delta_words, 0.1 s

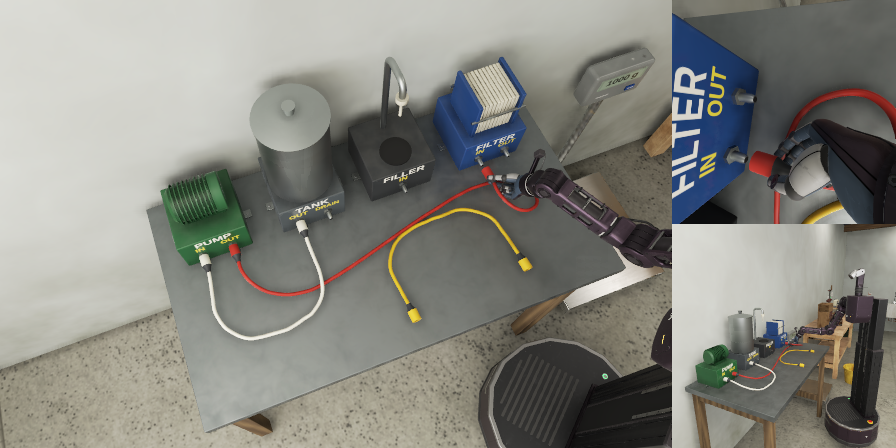R 404 1440 777, -87 35 36, 43 88 19, 16, tips 12 24 104, 20 55 106, 5 50 105, -9 36 47, -18 35 43. Base. Camera 1488, -3 91 41, 100 3 0

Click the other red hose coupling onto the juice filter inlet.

R left 2 down 1 away 5 tipaway 0 close 15t503528489i497486495m499487493r500500500l500500500 B500500500
